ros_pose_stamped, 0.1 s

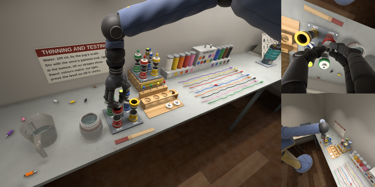R 723 -262 196, 1 -1 -100, 2 100 -1, 10, tips 0 -19 176, 15 13 177, -15 14 177. Base. Camera 280 45 695, 53 -57 -63, -69 -72 7
pose: {position: {x: 0.7234, y: -0.2620, z: 0.1965}, orientation: {x: 0.009, y: 1.000, z: -0.003, w: 0.004}}
gripper: {position: 0.0096}
thumb: {thumb_x: 0.0000, thumb_y: -0.0187, thumb_z: 0.1761}
index: {index_x: 0.0152, index_y: 0.0131, index_z: 0.1770}
middle: {middle_x: -0.0152, middle_y: 0.0136, middle_z: 0.1772}
base: {forward: 0.0000, left: 0.0000, turn_left: 0.000}

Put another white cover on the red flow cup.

pose: {position: {x: 0.7241, y: -0.2612, z: 0.1950}, orientation: {x: 0.009, y: 1.000, z: -0.002, w: 0.006}}
gripper: {position: 0.0000}
thumb: {thumb_x: 0.0000, thumb_y: -0.0134, thumb_z: 0.1740}
index: {index_x: 0.0152, index_y: 0.0106, index_z: 0.1760}
middle: {middle_x: -0.0152, middle_y: 0.0102, middle_z: 0.1760}
